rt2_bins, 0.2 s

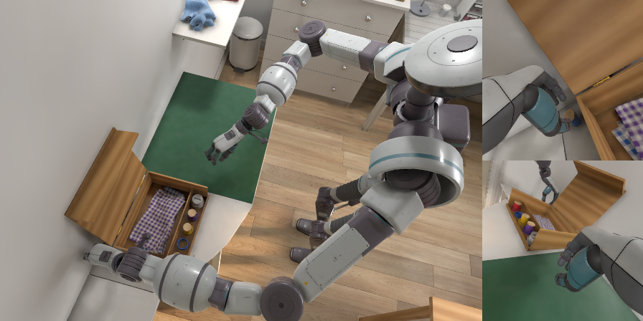R 633 75 89, 20 22 -96, 68 67 29, 17, tips 22 39 153, 30 77 155, 5 76 155. L 868 592 84, 15 1 -99, -99 -6 -15, 44, tips 21 -26 153, 30 -90 155, 6 -90 155. Base. Camera 440 741 1328, 7 -49 -87, -95 -29 9

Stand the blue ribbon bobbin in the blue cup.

0 128 128 128 128 128 128 218 128 128 128 128 128 128 128 128 128 128 127 124 128 128 128 161 128 128 128 128 128 128 128 128 128 128 128 128
